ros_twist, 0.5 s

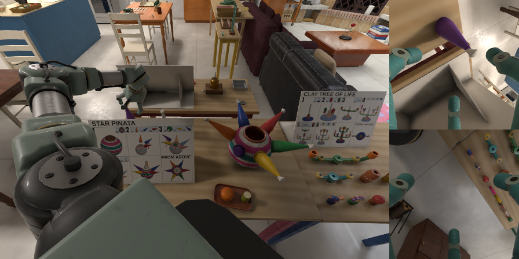R 592 -204 464, -1 0 -100, 91 -41 0, 110, tips 0 -63 147, 55 31 147, -54 31 147. L 361 743 196, 0 55 -84, -82 48 32, 91, tips 0 53 147, 46 -27 147, -46 -27 146. Base. Head 43 47. Camera 84 57 720, 50 46 -73, 68 -73 0

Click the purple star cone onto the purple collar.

right_twist: {linear: {x: 0.000, y: 0.000, z: 0.000}, angular: {x: 0.00, y: 0.00, z: 0.00}}
right_gripper: {position: 0.110}
right_thumb: {thumb_x: 0.000, thumb_y: 0.000, thumb_z: 0.000}
right_index: {index_x: 0.000, index_y: 0.000, index_z: 0.000}
right_middle: {middle_x: 0.000, middle_y: 0.000, middle_z: 0.000}
left_twist: {linear: {x: -0.007, y: 0.024, z: -0.042}, angular: {x: 0.06, y: -0.03, z: 0.07}}
left_gripper: {position: 0.091}
left_thumb: {thumb_x: 0.000, thumb_y: 0.000, thumb_z: 0.000}
left_index: {index_x: 0.000, index_y: 0.000, index_z: 0.000}
left_middle: {middle_x: 0.000, middle_y: 0.000, middle_z: 0.000}
cmd_vel: {linear: {x: 0.000, y: 0.000}, angular: {z: 0.000}}
head: {pan: 0.00, tilt: 0.00}
